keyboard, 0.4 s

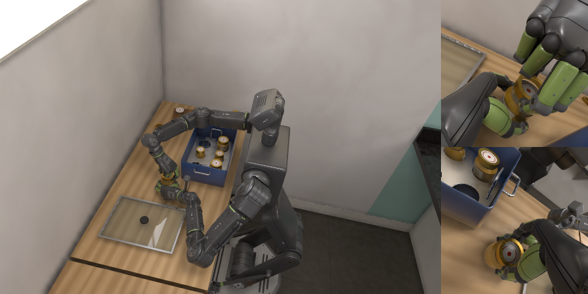R -154 1243 1124, -14 99 6, 93 15 -33, 51, tips 16 14 125, 24 81 126, 6 80 125, -10 43 56, -22 42 51. L -155 1305 1124, -15 44 89, 99 0 17, 61, tips 15 -9 124, 24 -84 125, 7 -86 125, -10 -42 56, -22 -42 51. Base. Camera 1348, 6 68 73, 100 -9 0

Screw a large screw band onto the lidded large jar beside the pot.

R> a1 f7 k2 l7 x15 L> x14
